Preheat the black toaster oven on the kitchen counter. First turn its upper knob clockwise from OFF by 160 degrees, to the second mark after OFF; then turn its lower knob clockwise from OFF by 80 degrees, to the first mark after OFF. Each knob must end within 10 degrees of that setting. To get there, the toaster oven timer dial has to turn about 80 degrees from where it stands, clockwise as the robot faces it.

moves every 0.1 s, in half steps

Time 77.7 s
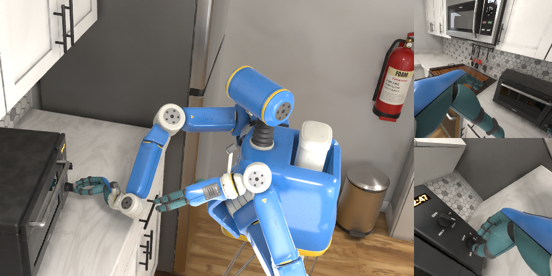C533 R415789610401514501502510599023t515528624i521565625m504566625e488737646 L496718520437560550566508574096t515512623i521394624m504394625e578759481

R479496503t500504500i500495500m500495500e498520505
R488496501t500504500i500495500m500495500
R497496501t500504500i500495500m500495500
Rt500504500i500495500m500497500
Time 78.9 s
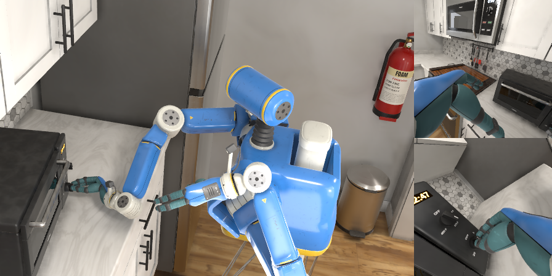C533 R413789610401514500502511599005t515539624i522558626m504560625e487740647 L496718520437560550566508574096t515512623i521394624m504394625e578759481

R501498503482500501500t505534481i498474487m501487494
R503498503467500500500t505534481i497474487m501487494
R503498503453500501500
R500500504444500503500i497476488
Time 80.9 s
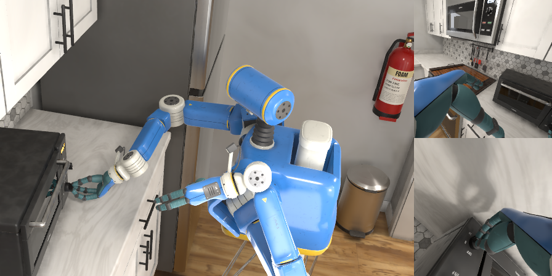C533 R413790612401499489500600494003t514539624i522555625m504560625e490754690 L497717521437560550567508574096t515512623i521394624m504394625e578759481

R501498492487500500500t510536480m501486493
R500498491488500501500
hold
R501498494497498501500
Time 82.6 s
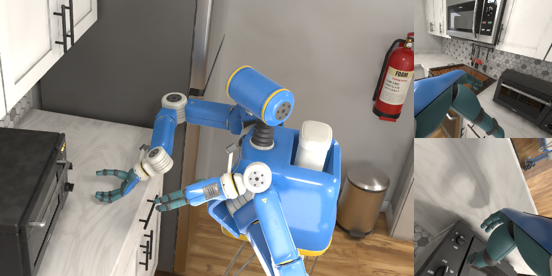C533 R435784610401498488499599488068t515506624i521588626m504588625e492754696 L497717520437560550567508574096t515512623i521394624m504394625e578759481

R532482501
R517490501
R508496501
Re499496497
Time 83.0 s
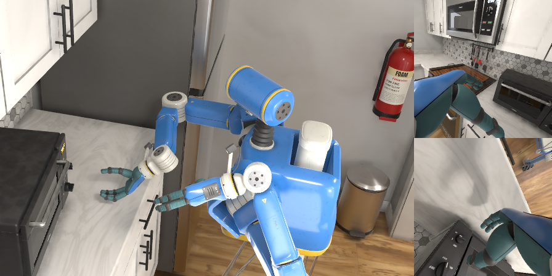C533 R438783611401498488499599488068t515505624i521588626m504588625e492753696 L496718520437560550567508574096t515512623i521394624m504394625e578759481

hold
hold
hold
hold
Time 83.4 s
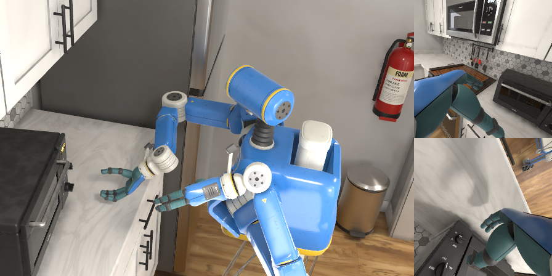C533 R438783610401498489499599488068t515505624i521588626m504588625e492753696 L496718520437560550567508574096t515512623i521394624m504394625e578759481

hold
hold
hold
hold
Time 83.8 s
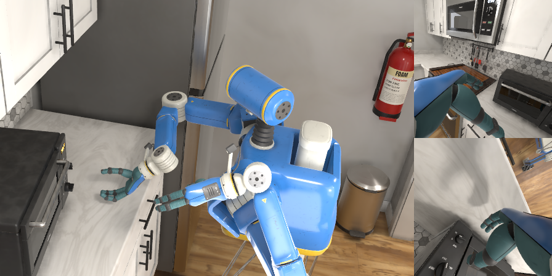C533 R438783610401498489499599488068t515505624i521588626m504588625e492753696 L496718520437560550566508574096t515512623i521394624m504394625e578759481

hold
hold
hold
hold
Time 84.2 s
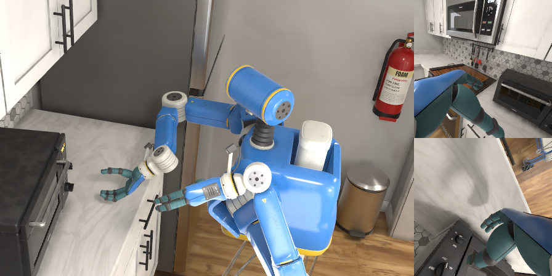C533 R438783610401498489499599488068t515505624i521588626m504588625e492753696 L496718520437560550566508574096t515512623i521394624m504394625e578759481

hold
hold
hold
hold
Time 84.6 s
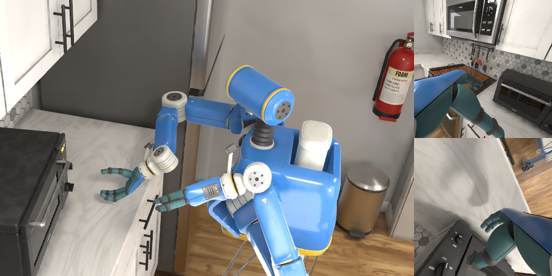C533 R438783610401498489499599488068t515505624i521588626m504588625e492753696 L496718520437560550566508574096t515512623i521394624m504394625e578759481

done
